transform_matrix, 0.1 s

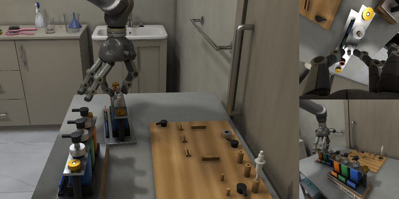R 437 355 141, -2 -2 -100, -71 -70 3, 24, tips 0 -25 175, 30 114 165, 0 22 177, -30 113 165. Camera 748 -539 537, -20 89 -42, 98 22 0
matrix: 0.700 -0.714 -0.023 0.437 -0.714 -0.700 -0.023 0.355 0.000 0.033 -0.999 0.141; gripper: 0.024; thumb: 0.000 -0.025 0.175; index: 0.030 0.114 0.165; middle: 0.000 0.022 0.177; ring: -0.030 0.113 0.165

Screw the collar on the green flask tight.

matrix: 0.705 -0.709 -0.027 0.437 -0.709 -0.705 -0.025 0.354 -0.001 0.037 -0.999 0.142; gripper: 0.016; thumb: 0.000 -0.021 0.174; middle: 0.000 0.019 0.176; ring: -0.030 0.114 0.165
